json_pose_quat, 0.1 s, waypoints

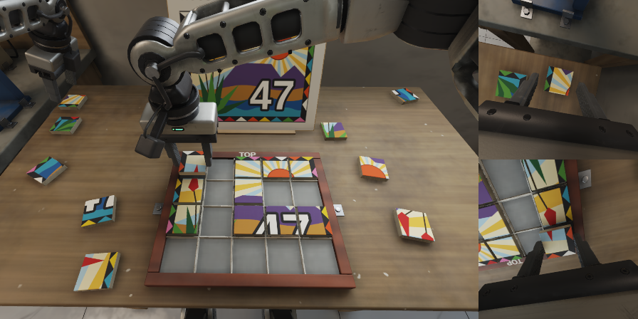R 372 86 51, 0 0 -100, 2 100 0, 51. L 608 446 54, 1 40 -92, 100 -5 -1, 66. Base. Head -1 53. Camera 114 -1 387, 61 -1 -80, -2 -100 0
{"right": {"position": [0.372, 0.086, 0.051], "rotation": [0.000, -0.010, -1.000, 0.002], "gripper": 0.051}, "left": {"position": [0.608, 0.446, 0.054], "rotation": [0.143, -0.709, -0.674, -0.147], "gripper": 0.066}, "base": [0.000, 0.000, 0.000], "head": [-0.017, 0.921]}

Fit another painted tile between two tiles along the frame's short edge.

{"right": {"position": [0.372, 0.088, 0.051], "rotation": [-0.001, -0.011, -1.000, 0.002], "gripper": 0.046}, "left": {"position": [0.611, 0.448, 0.053], "rotation": [0.143, -0.712, -0.671, -0.151]}, "head": [-0.016, 0.915]}
